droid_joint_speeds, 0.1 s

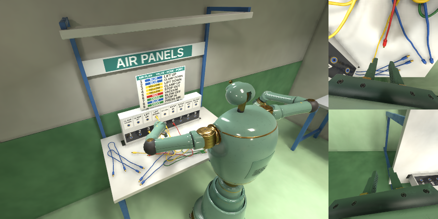R joints 83 116 -86 124 112 -64 10, 327 -496 208, 41 12 -91, -26 97 1, 31. L joints 84 75 -96 112 85 -99 140, 437 464 120, 17 39 -90, -91 41 1, 31. Torso joints 339. Base. Camera -470 731 1079, 76 -34 -55, -43 -90 -4

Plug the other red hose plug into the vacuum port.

[0.00, 0.00, 0.00, 0.00, 0.00, 0.00, 0.00, 0.72, -0.11, -0.09, -0.04, -0.12, -0.09, 0.09, 0.11, 0.72, 0.000, 0.000, 0.000, 0.00]
